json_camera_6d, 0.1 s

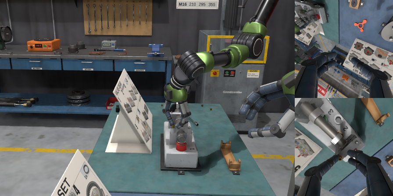R 109 93 1056, 6 96 26, 75 13 -65, 21, tips 0 -21 147, 12 17 147, -12 17 147. L 216 49 579, -61 56 56, -4 68 -73, 36, tips 0 27 145, 12 -26 146, -12 -26 146. Base. Camera 585, 1 -95 -32
{"right": {"position": [0.109, 0.093, 1.056], "rotation": [0.657, -0.231, 0.718, 0.752, 0.129, -0.646], "gripper": 0.021, "thumb": [0.000, -0.021, 0.147], "index": [0.012, 0.017, 0.147], "middle": [-0.012, 0.017, 0.147]}, "left": {"position": [0.216, 0.049, 0.579], "rotation": [0.795, 0.463, 0.393, -0.039, 0.685, -0.728], "gripper": 0.036, "thumb": [0.000, 0.027, 0.145], "index": [0.012, -0.026, 0.146], "middle": [-0.012, -0.026, 0.146]}, "base": [0.000, 0.000, 0.000]}

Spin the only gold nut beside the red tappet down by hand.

{"right": {"position": [0.118, 0.094, 1.056], "rotation": [0.801, -0.182, 0.570, 0.597, 0.173, -0.784], "gripper": 0.014, "thumb": [0.000, -0.015, 0.145], "index": [0.012, 0.017, 0.147], "middle": [-0.012, 0.017, 0.147]}, "left": {"position": [0.216, 0.049, 0.578], "rotation": [0.795, 0.463, 0.393, -0.039, 0.684, -0.728], "gripper": 0.036, "thumb": [0.000, 0.026, 0.145], "index": [0.012, -0.026, 0.147], "middle": [-0.012, -0.026, 0.146]}, "base": [0.000, 0.000, 0.000]}
